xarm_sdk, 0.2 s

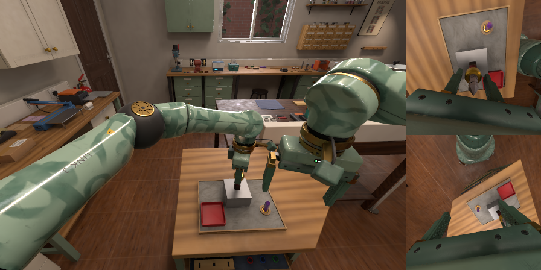R 406 -106 296, -1 0 -100, 0 100 0, 110. L 564 9 144, -1 -1 -100, -100 5 1, 48. Base. Camera 149 24 580, 80 23 -56, 28 -96 0
right.set_servo_cartesian([406.1, -105.6, 295.9, 179.9, -0.5, -180.0])
right.set_gripper_position(850)
left.set_servo_cartesian([564.0, 8.7, 143.9, 179.4, -0.9, -92.7])
left.set_gripper_position(371)
base.move(0.0, 0.0, 0.0)

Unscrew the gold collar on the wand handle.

right.set_servo_cartesian([406.3, -105.5, 295.7, 179.9, -0.5, -180.0])
left.set_servo_cartesian([563.6, 8.3, 143.3, 179.8, -0.6, -120.7])
base.move(0.0, -0.2, 0.0)
